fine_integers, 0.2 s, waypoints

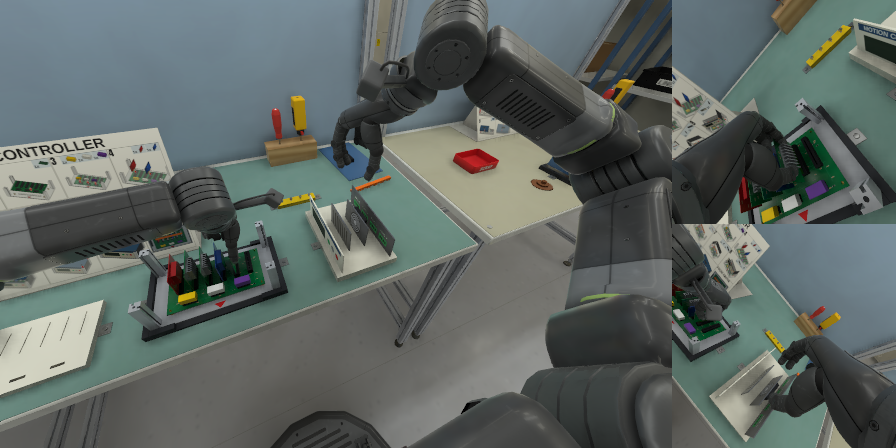R 442 -221 270, 0 0 -100, 94 34 0, 46, tips 15 16 124, 24 77 125, 6 78 125, -10 40 66, -21 40 60. L 503 38 82, -9 10 -99, -100 0 9, 21, tips 15 -22 124, 15 -70 126, 7 -45 62, -10 -43 56, -22 -42 51. Base. Camera 98 -34 506, 65 -29 -70, -38 -92 2
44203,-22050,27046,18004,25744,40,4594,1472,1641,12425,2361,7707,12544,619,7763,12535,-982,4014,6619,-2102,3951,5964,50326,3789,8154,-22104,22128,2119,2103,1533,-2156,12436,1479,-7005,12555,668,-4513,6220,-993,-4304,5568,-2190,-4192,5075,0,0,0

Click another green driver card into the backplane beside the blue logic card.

44206,-22058,27044,17879,25782,6,4663,1466,1667,12422,2363,7698,12542,614,7785,12527,-985,4013,6568,-2080,3952,5979,50613,3821,7761,-22016,22033,2034,547,1707,-4996,11546,1877,-4093,11555,670,-4431,6276,-1023,-4243,5577,-2137,-4149,5111,4,10,-1
